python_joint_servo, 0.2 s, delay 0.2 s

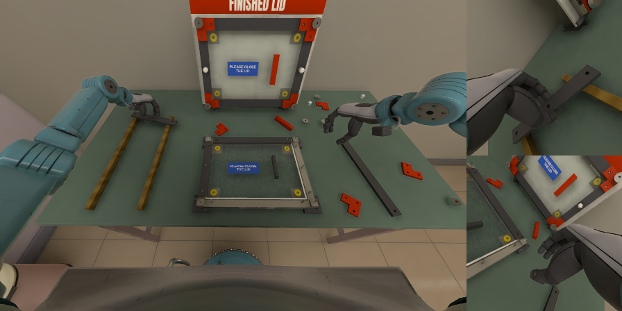R joints 84 78 -77 120 69 -56 29, 493 -319 138, 1 0 -100, 95 31 1, 34, tips 15 22 125, 24 71 125, 6 71 125. L joints 68 32 -39 48 59 -58 -18, 692 353 36, 0 0 -100, -96 29 0, 25, tips 15 -28 124, 23 -68 125, 7 -68 125. Torso joints 257. Base. Head 0 55. Camera 160 0 501, 57 0 -82, 0 -100 0
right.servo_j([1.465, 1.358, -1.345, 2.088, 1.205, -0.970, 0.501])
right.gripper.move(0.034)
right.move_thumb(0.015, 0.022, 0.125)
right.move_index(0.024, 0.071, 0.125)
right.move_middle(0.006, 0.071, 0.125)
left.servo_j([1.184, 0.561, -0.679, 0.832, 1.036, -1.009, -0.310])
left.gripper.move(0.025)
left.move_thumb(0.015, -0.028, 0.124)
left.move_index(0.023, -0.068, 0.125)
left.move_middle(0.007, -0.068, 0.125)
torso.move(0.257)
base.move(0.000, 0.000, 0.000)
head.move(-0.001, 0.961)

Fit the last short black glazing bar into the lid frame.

right.move_middle(0.006, 0.070, 0.125)
left.servo_j([1.224, 0.591, -0.673, 0.906, 1.026, -1.093, -0.259])
left.gripper.move(0.011)
left.move_thumb(0.016, -0.038, 0.121)
left.move_index(0.023, -0.063, 0.124)
left.move_middle(0.006, -0.062, 0.123)
head.move(0.001, 0.961)
